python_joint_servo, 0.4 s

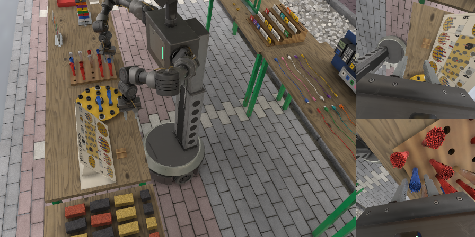R joints 92 71 -125 124 -62 -17 73, 332 -442 909, 0 0 -100, 91 -42 0, 42. L joints 129 45 -128 129 -67 16 -113, 420 319 1124, 0 0 -100, 98 -19 0, 42. Torso joints 834. Base. Camera 703 1362 2343, -31 -58 -75, -90 43 4
right.servo_j([1.604, 1.243, -2.178, 2.166, -1.074, -0.304, 1.279])
right.gripper.move(0.042)
left.servo_j([2.260, 0.790, -2.235, 2.252, -1.172, 0.276, -1.978])
left.gripper.move(0.042)
torso.move(0.834)
base.move(0.000, 0.000, 0.000)

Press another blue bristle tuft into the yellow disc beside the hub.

right.servo_j([1.555, 1.232, -2.183, 2.132, -1.023, -0.326, 1.248])
left.servo_j([2.259, 0.789, -2.235, 2.250, -1.172, 0.276, -1.979])
